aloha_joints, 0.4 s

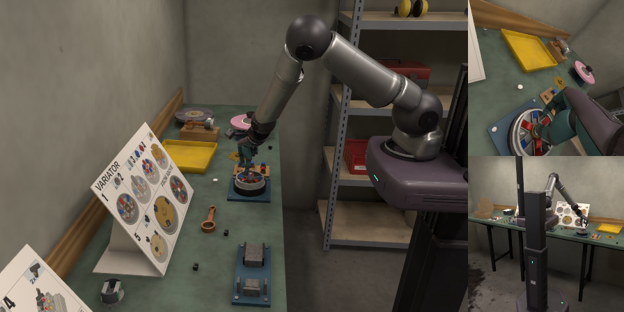R joints -11 58 -39 107 42 2 18, 505 -235 96, 0 1 -100, 41 -91 -1, 12, tips 16 27 124, 15 63 125, 6 45 63, -10 42 56, -22 42 51. Torso joints 838. Base. Camera 443 925 709, 8 -89 -44, -100 -9 0
[-0.189, 1.010, -0.676, 1.863, 0.741, 0.029, 0.309, 0.12, 0.016, 0.027, 0.124, 0.015, 0.063, 0.125, 0.006, 0.045, 0.063, -0.010, 0.042, 0.056, -0.022, 0.042, 0.051, 0.838, 0.000, 0.000, 0.000]

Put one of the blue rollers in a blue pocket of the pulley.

[-0.080, 1.184, -0.870, 1.671, 0.798, 0.259, 0.461, 0.10, 0.015, 0.028, 0.124, 0.015, 0.064, 0.125, 0.006, 0.043, 0.072, -0.010, 0.041, 0.064, -0.022, 0.040, 0.056, 0.838, 0.000, 0.000, 0.000]
